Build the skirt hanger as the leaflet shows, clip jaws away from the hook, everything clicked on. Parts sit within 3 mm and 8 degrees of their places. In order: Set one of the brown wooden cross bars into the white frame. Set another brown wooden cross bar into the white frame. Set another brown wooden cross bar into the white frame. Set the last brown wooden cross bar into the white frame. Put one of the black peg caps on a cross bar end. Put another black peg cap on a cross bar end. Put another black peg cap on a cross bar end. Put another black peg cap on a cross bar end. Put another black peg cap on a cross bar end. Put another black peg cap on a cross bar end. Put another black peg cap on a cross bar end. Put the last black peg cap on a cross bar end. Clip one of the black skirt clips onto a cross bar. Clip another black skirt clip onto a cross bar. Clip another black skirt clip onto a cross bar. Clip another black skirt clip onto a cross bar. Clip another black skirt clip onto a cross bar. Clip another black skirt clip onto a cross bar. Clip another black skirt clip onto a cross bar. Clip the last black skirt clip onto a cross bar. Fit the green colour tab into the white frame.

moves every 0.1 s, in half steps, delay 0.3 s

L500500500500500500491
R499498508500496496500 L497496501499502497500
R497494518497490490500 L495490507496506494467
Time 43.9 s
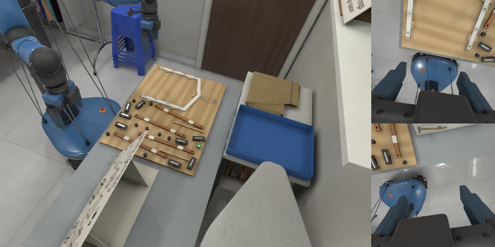C552 R415668385500600500469500405094e365634442 L473671506500600500469500405094e408632548

R495492537497480486500 L491482514490514486500
R492488557497470480500 L486472520486522475460
R487484570498462478500 L483464523485524471460
R485482574500460478500 L480462525486526469466
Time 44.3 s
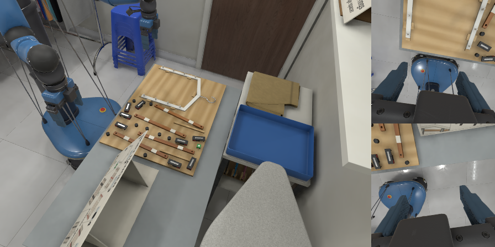C552 R415667387505600499475500403094e363635444 L472670506503600498466499406083e407632549

R487484574501460481500 L484470520489522472500
R490486573503460482500 L491480512494514483500
R490486573503460482500 L496490505497506490500
R490486571501462481500 L500498500
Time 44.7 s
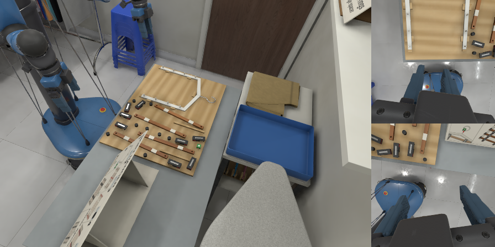C552 R413664402521598501503501400094e353638455 L468662511523596484448499414027e394637558

R490484573499462480500
R488484572499464480500
R488486560501470485500
R491490541502478490500
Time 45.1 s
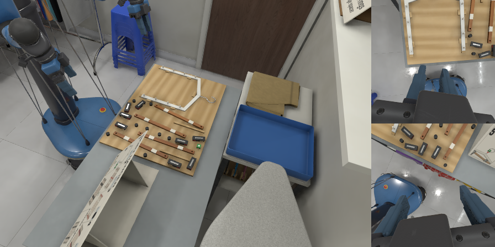C552 R410661419533594509533498405094e344640466 L468660512529594481445500417027e389639562

R495496524502488494500
hold
hold
hold
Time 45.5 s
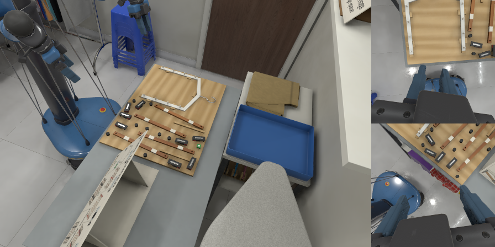C552 R408658430540590517551493414094e337639474 L468660512529594481445500417027e389639561

hold
B502497500
B508488500
B515476499
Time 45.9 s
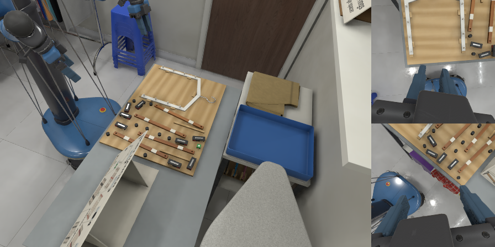C552 R408658431540590518551494414094e336639474 L468661512529594481445500417027e389639561

B521465498
B527457498
B531451499
B532449498
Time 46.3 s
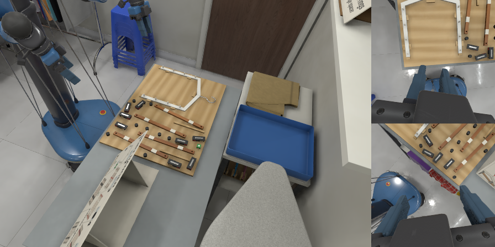C552 R409657424540590517551493414094e338639468 L469660506529594480445500417027e390639555

B531450498
B528454499
B524461499
B519470499
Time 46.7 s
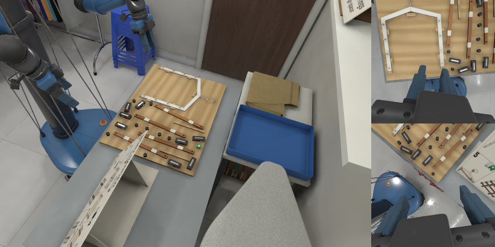C552 R416658396540590517550494414094e343639445 L476661478529594481444500417027e396639531

B512480499
hold
B501499500
B501500500
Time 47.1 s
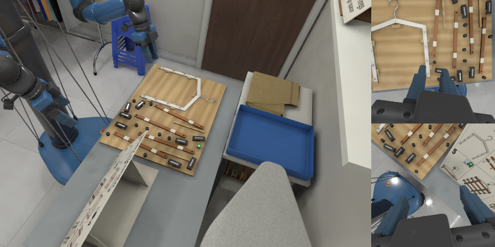C552 R420659377540590518550495414094e348639422 L480661458528594481444501417027e402639509

L499498508 B501498500
B502497500
B503496500
B503495499
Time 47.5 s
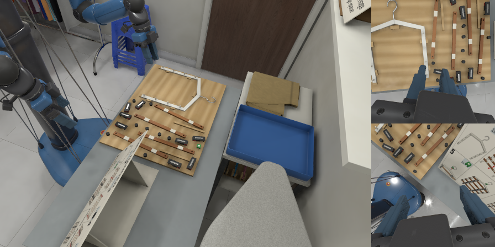C552 R420658379540590517550494414094e349639422 L480660460529594481444500417027e402639508

B503494499
B504493500
B504493500
B504493500
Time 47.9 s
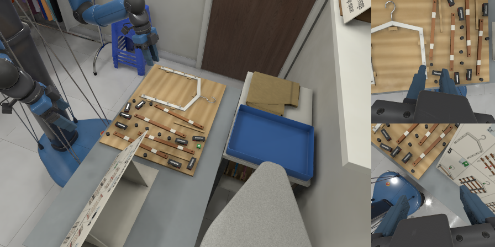C552 R420658374540590517550494414094e349639419 L481661455529594481444500417027e403639506

B505493500
B505492500
B505492500
B506491500
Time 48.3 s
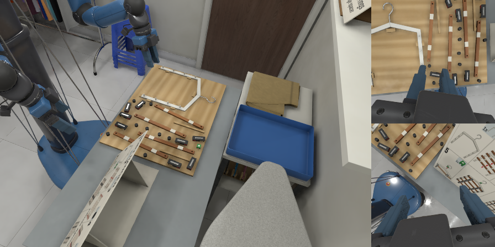C552 R421658372540590517550494414094e350639417 L482660453529594481444500417027e403639503

B506491499
B505491499
B505491500
B506491500
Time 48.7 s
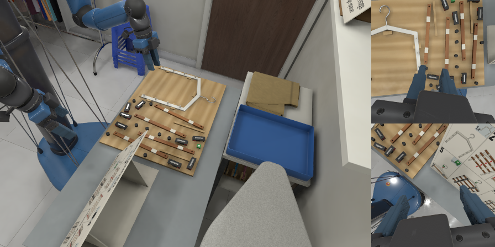C552 R422658367540590517550494414094e351639413 L483660448529594481444500417027e404639499

B506491500
B505492500
B505492500
B505493499
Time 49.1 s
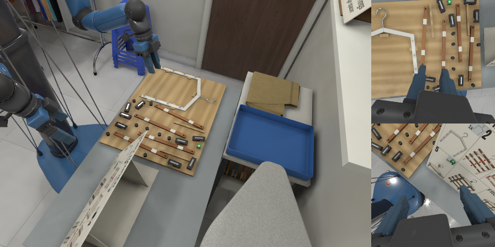C552 R423658363540590517550494414094e352639408 L484660444529594481444500417027e405639494

B504493499
B504493500
B504494500
B503495500
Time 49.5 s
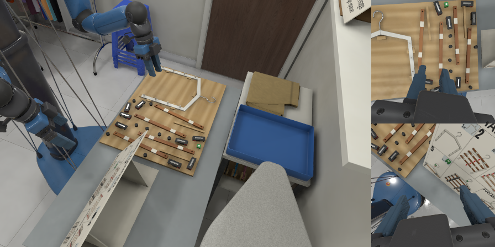C552 R424658358540590517550494413094e353639403 L485660439528594481444500417027e407639489

B503495500
B503496500
B502497500
hold
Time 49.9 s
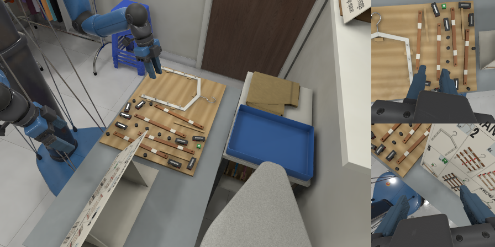C552 R424658356540590517550494413094e353639401 L485660436528594481444500417027e407639487

B500499500
hold
hold
B501499500
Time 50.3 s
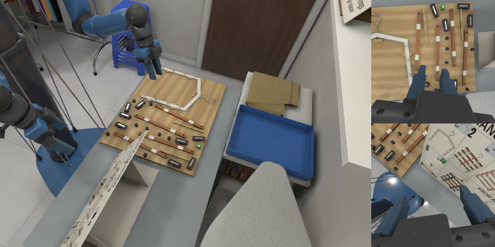C552 R425658354540590517550494413094e354639399 L486660435528594481444500417027e407639486

hold
B501499500
B501498500
B502497500
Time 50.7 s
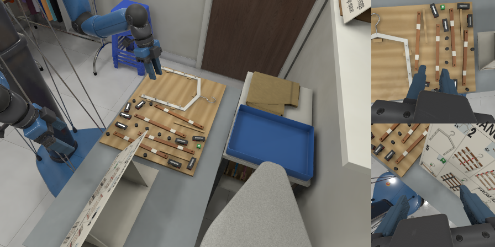C552 R425658354540590517550494413094e354639399 L486660435529594481444500417027e408639485

B502497500
B501498499
B501497499
B502497500
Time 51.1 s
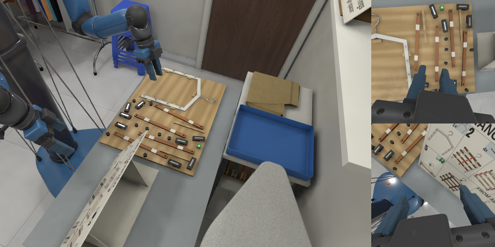C552 R425658353540590517550494413094e354639398 L486660434529594481444500417027e408639484

B503497500
B503496500
B502496500
B502496500
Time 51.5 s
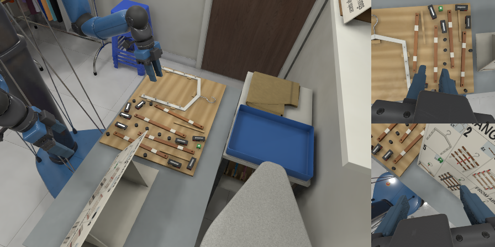C552 R425658352540590517550494413094e354639397 L486660432529594481443500418027e408639483

B503496500
B503495500
B503495500
B503495500
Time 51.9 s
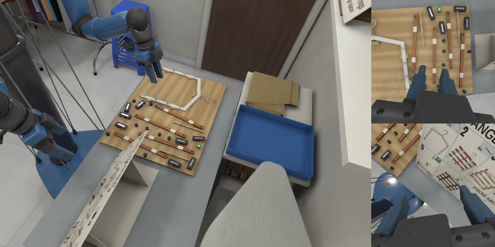C552 R426658349540590517550494413094e355639394 L487660430529594481443500418027e409639480

B503496500
B502496500
B502496500
B503495499
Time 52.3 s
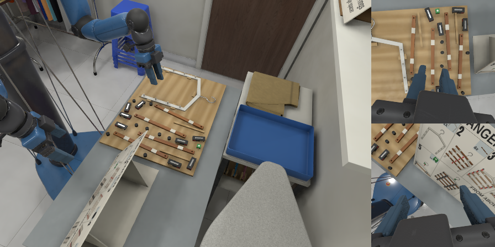C552 R426658347540590517550494413094e355639392 L487660428528594481443500418027e409639478

B503496499
B503496500
B502496500
B502496500
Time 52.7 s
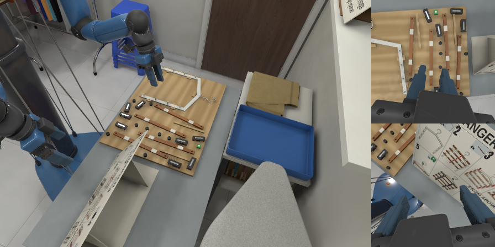C552 R426658345540590517549494413094e356639390 L488660426528594481443500418027e410639476

B502497500
B502497500
B502497500
B502497500
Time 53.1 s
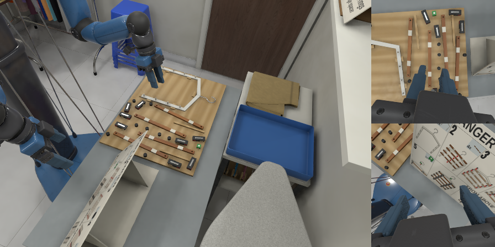C552 R427658343540590517550494413094e356639388 L488660423528594481443500418027e410639474

B502497500
hold
B501499500
B501499500
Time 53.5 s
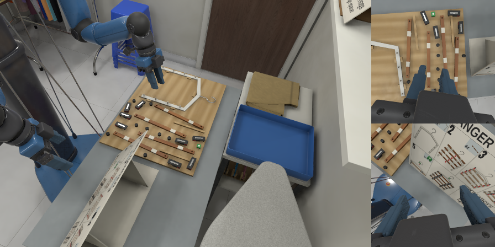C552 R427658341540590517549494413094e356639387 L489660422528594481443500418027e411639473

hold
B500499500
hold
hold
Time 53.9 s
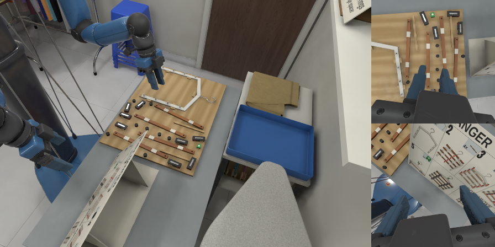C552 R428658341540590517550494413094e357639386 L489660421528594481443500418027e411639472

hold
hold
hold
R500502500 L500504500
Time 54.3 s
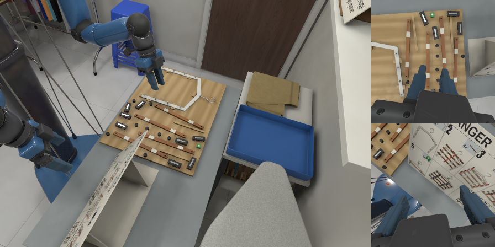C552 R427658340540590517549494413094e357639386 L489660421528594481443500418027e411639472

R500512500e500512500 L500512500e500512500
R500526500e500528500 L500524500e500528500
R500536500e500538500 L500536500e500538500
R500544500e499540502 L500544500e497540501
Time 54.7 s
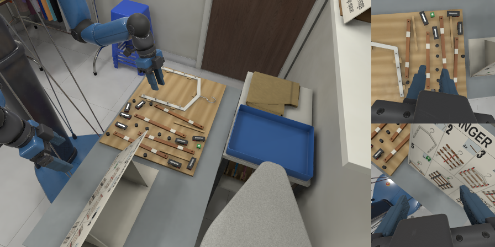C552 R427659341540590517549494413094e357640386 L489662421528594481443500418027e411639472

R500550500e496540505 L500550500e497542503
R500546500e497540503 L500546500e497542501
R500540500e500540500 L500540500e500540500
R500538500e500540500 L500538500e500540500
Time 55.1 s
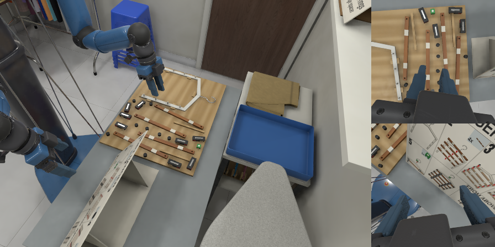C552 R427668341540590517550494413094e356646386 L489670421528594481443500418027e410646472

R500540500e500540500 L500540500e500540500
R500540500e500540500 L500540500e500540500
R500536500e501540498 L500536500e500540500
R500536500e501540498 L499536502e500540500
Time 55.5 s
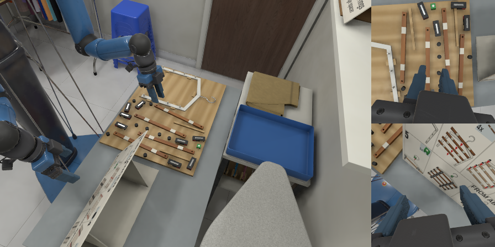C552 R428677341540590517549494413094e356655386 L489680421529594481443500418027e410655472

R500540500e500540500 L500540500e500540500
R500538500e500540500 L498540499e500540500
R498538499e500540500 L498538499e500540500
R500538500e500540500 L500538500e500540500
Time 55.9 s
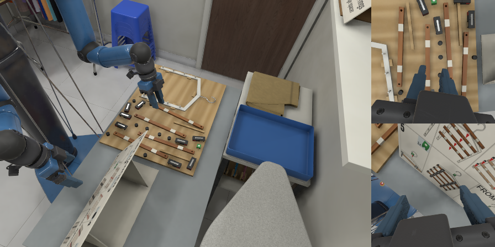C552 R428686341540590517549494413094e356664386 L489688421528594481443500418027e410664472

R500538500e500540500 L500538500e500540500
R500532500e503540497 L500530500e503540499
R500520500e504534495 L500520500e505532498
R500508500e503516497
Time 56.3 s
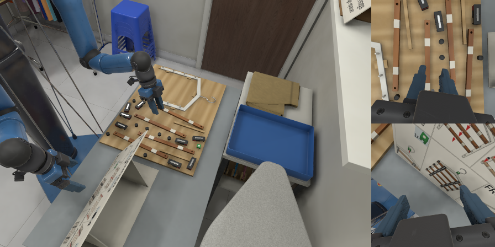C552 R428695341540590517549494413094e356673386 L489697421528594481443500418027e410673472

hold
hold
hold
hold
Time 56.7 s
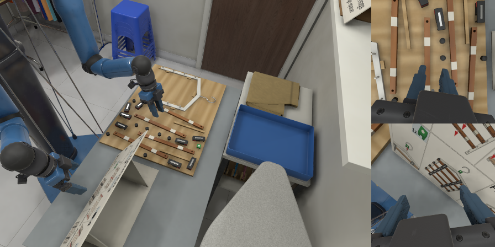C552 R428698340540590517549494413094e357680385 L489701421529594481443500418027e411679472

L501510492502496505500
L504520478505492510497
L509536459507486520500
L513550443511478528500
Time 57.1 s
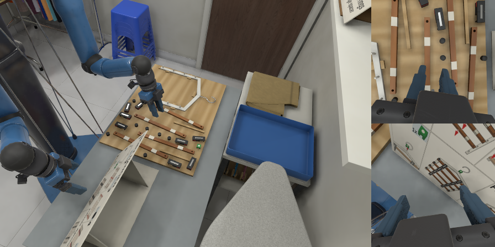C552 R427698341540590517549494413094e357679385 L489702420527594482444500417027e412679471

L514554435514474531500
L512550438515476529500
L509536454512482519500
L504522474508490512500
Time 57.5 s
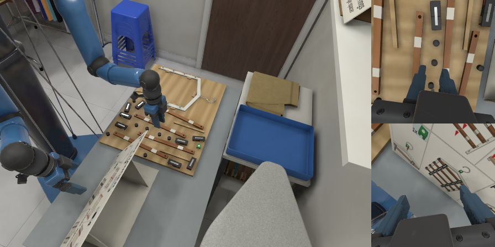C552 R427698341540590517549494413094e357679386 L491712409511599493458498409027e424674460

L500510489502494505500
L499502497499498502500
L500500500
L502500501500500500497
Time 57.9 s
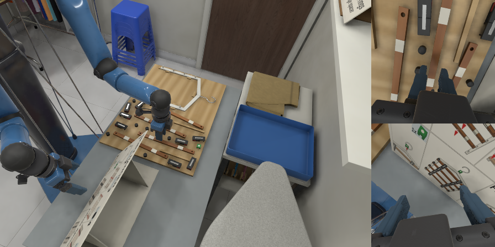C552 R428698340540590517549494413094e357679386 L493717402500600500467500406024e431670452

L500500500
hold
hold
hold
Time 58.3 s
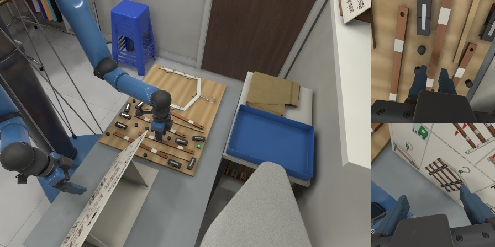C552 R427698341540590517549494413094e357679386 L493717402500600500467500406024e432669452

L500516500
L502534501498502499500
L500540500
L500536500
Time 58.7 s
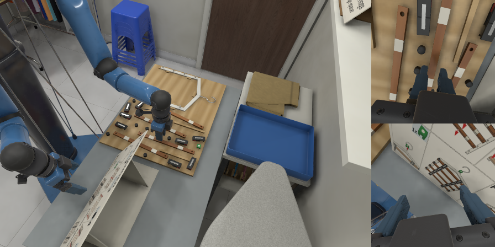C552 R427698340540590517549494413094e357679386 L493718402500600500467500406021e432669452

L500522500
hold
hold
L500498500501500498479
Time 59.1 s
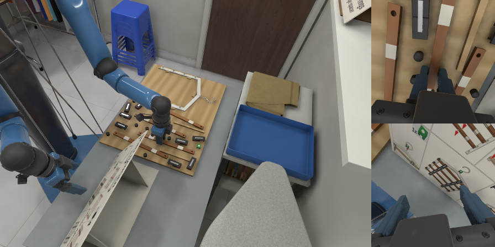C552 R428698340540590517549494413094e357679386 L493726402500600500466500406021e431670453

hold
L500500500500500500500
hold
hold
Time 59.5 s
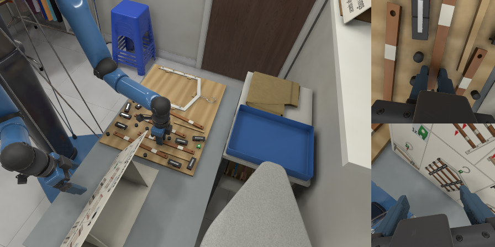C552 R428698340540590517549494413094e357679386 L493726402501600500466500406021e431670453

hold
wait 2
L500484500
L501466503
L503458514500490500500
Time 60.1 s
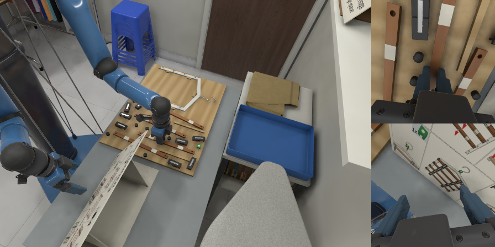C552 R428698340540590517549494413094e357679386 L493726402501600500466500406015e431670453

L508460531500478500500
L516474555500462500500
L523490575499448502500
L527498587499440502500
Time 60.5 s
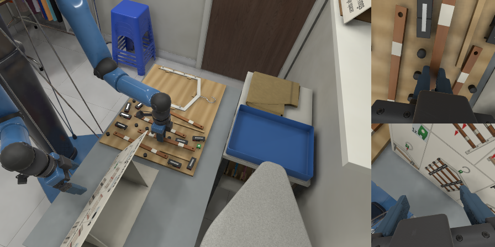C552 R428698340540590517549494413094e357679386 L493720403501600500469500405015e431670453

L528500590502436501500
L528500592502436501500
L528500590500436500500
L528500590500436500500
